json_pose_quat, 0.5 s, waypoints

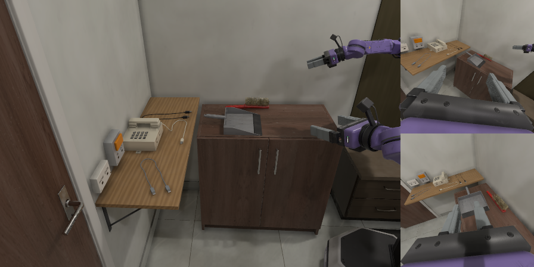R 528 -285 327, 91 11 -40, 11 -99 -3, 32. L 431 420 391, 70 -66 -28, -68 -74 4, 94. Base. Camera 489 1221 839, 34 -77 -54, -93 -37 -4
{"right": {"position": [0.528, -0.285, 0.327], "rotation": [0.043, -0.835, -0.039, -0.547], "gripper": 0.032}, "left": {"position": [0.431, 0.420, 0.391], "rotation": [0.233, 0.749, -0.279, 0.554], "gripper": 0.094}, "base": [0.000, 0.000, 0.000]}

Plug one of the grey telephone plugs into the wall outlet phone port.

{"right": {"position": [0.502, -0.116, 0.242], "rotation": [0.016, -0.890, -0.016, -0.456]}}
